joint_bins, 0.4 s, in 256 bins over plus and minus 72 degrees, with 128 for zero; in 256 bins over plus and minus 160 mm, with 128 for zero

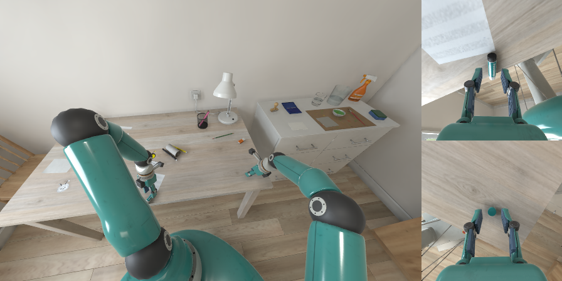R joints -22 69 69 0 35 -54, 588 113 48, 10 38 -92, 96 -27 0, 39. L joints 58 19 130 -45 31 -8, 173 472 47, -24 -3 -97, 15 -99 0, 39. Torso joints 524. Camera 124 48 751, 54 41 -73, 60 -80 0

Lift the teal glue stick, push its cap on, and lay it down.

129 133 125 129 125 127 88 130 135 127 121 123 138 88 128
